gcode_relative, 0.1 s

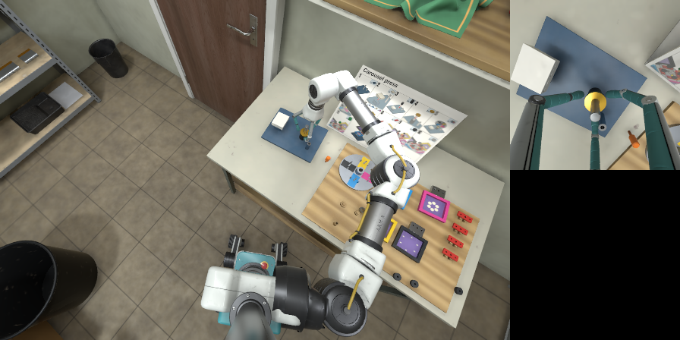R 696 -138 63, 0 0 -100, -37 -93 0, 50, tips 0 -31 199, 27 16 199, -27 16 199. Base. Camera 137 2 958, 35 6 -93, 16 -99 0

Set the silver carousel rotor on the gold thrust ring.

G91 G1 X0.0 Y-0.1 Z2.3 A0.0 B0.0 C0.0 S51.5
M100 (thumb) 0.0 1.6 0.0
M100 (index) -1.1 -1.1 0.1
M100 (middle) 2.3 -1.1 0.0
